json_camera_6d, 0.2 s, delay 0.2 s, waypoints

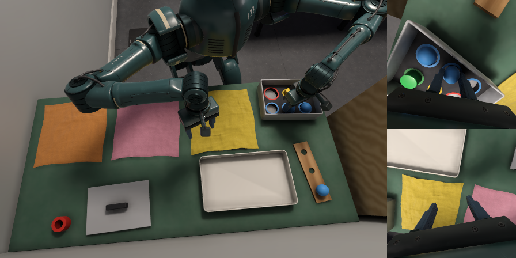R 24 2 694, 9 49 87, -90 42 -14, 70. L 384 -90 836, 2 34 94, -90 41 -13, 34. Base. Camera 798, -1 -34 -94
{"right": {"position": [0.024, 0.002, 0.694], "rotation": [0.436, 0.764, -0.475, -0.895, 0.421, -0.144], "gripper": 0.070}, "left": {"position": [0.384, -0.090, 0.836], "rotation": [0.433, 0.845, -0.315, -0.901, 0.413, -0.131], "gripper": 0.034}, "base": [0.000, 0.000, 0.000]}

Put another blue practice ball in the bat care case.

{"right": {"position": [0.024, 0.002, 0.694], "rotation": [0.436, 0.764, -0.475, -0.895, 0.421, -0.144], "gripper": 0.070}, "left": {"position": [0.384, -0.088, 0.841], "rotation": [0.431, 0.842, -0.326, -0.902, 0.410, -0.133], "gripper": 0.033}, "base": [0.000, 0.000, 0.000]}
